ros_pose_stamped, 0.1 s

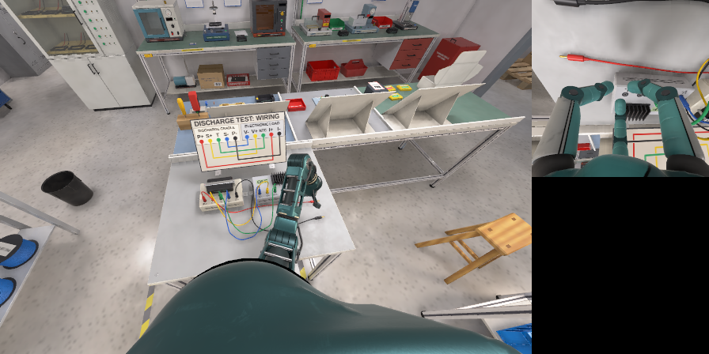R 497 -271 97, 26 8 -96, 44 88 19, 25, tips 0 -21 152, 18 11 152, -18 10 152. Base. Camera 102 -19 791, 59 -15 -79, -25 -97 0
pose: {position: {x: 0.4969, y: -0.2707, z: 0.0965}, orientation: {x: 0.240, y: 0.961, z: 0.070, w: 0.117}}
gripper: {position: 0.0250}
thumb: {thumb_x: 0.0000, thumb_y: -0.0205, thumb_z: 0.1522}
index: {index_x: 0.0184, index_y: 0.0106, index_z: 0.1522}
middle: {middle_x: -0.0179, middle_y: 0.0103, middle_z: 0.1522}
base: {forward: 0.0000, left: 0.0000, turn_left: 0.000}

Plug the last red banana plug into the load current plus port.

pose: {position: {x: 0.4973, y: -0.2788, z: 0.0902}, orientation: {x: 0.205, y: 0.975, z: 0.000, w: 0.092}}
gripper: {position: 0.0249}
thumb: {thumb_x: 0.0000, thumb_y: -0.0204, thumb_z: 0.1522}
index: {index_x: 0.0186, index_y: 0.0113, index_z: 0.1525}
middle: {middle_x: -0.0175, middle_y: 0.0104, middle_z: 0.1521}
